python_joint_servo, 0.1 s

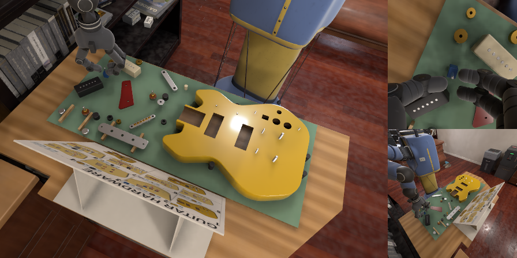R joints 125 41 -130 103 -70 21 20, 773 -324 43, 0 0 -100, -59 81 0, 15, tips 0 -19 158, 15 18 160, -15 18 160. Torso joints 550. Base. Camera 1154 244 716, -47 -24 -85, -56 82 8
arm.servo_j([2.176, 0.719, -2.265, 1.800, -1.213, 0.362, 0.357])
arm.gripper.move(0.015)
arm.move_thumb(0.000, -0.019, 0.158)
arm.move_index(0.015, 0.018, 0.160)
arm.move_middle(-0.015, 0.018, 0.160)
torso.move(0.550)
base.move(0.000, 0.000, 0.000)

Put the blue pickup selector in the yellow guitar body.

arm.servo_j([2.164, 0.722, -2.265, 1.804, -1.206, 0.349, 0.360])
arm.gripper.move(0.014)
arm.move_thumb(0.000, -0.018, 0.158)
